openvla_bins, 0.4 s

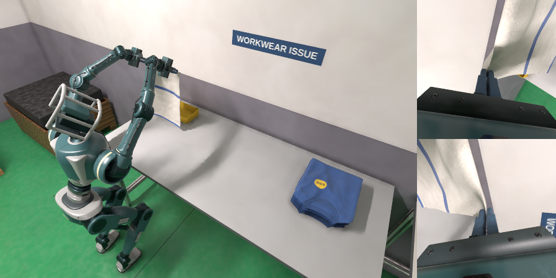R -204 -416 1471, 48 -1 88, 33 -92 -20, 5. L -411 -513 1574, 48 -4 87, -32 92 22, 4. Base. Camera 1923, 0 -75 -66

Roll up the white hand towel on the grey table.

128 128 128 128 128 128 13 128 128 128 128 128 128 1 128 128 128
